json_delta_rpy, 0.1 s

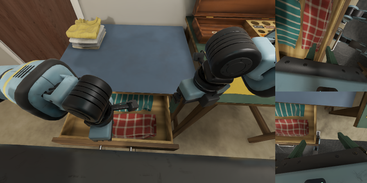R 386 -157 878, -1 0 -100, 29 -96 0, 108. L 311 104 823, 0 0 -100, -100 -9 0, 33. Base. Head 3 57. Camera 205 4 1230, 54 3 -84, 5 -100 0

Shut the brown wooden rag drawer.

{"right": {"position": {"x": 0.0, "y": -1.4, "z": 0.3}, "rotation": {"roll": 0.0, "pitch": 0.0, "yaw": 0.2}}, "left": {"position": {"x": -1.4, "y": -2.5, "z": -0.4}, "rotation": {"roll": 0.0, "pitch": 0.0, "yaw": -1.2}}}
